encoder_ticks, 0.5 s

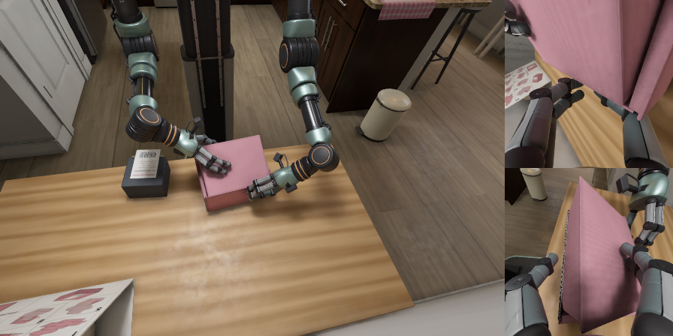R joints -9 -3 99 50 -84 -13, 387 -37 904, 10 79 -60, 97 5 22, 98, tips 0 -55 146, 12 54 147, -12 64 145. L joints 25 -1 48 50 -80 -97, 517 44 848, -3 -77 -64, -11 64 -76, 12, tips 0 15 145, 12 -14 146, -12 -14 147. Torso joints 851. Base. Camera 868 -95 1506, -56 19 -81, 24 97 6
1941,2015,3172,2618,1089,1902,98,0,-55,146,12,54,147,-12,64,145,2329,2032,2593,2619,1138,948,12,0,15,145,12,-14,146,-12,-14,147,851,0,0,2048

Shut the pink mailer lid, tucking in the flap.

1967,2014,3135,2600,1029,1978,103,0,-60,146,12,60,147,-12,59,148,2328,2032,2594,2619,1137,948,13,0,15,145,12,-14,147,-12,-13,147,850,0,0,2048
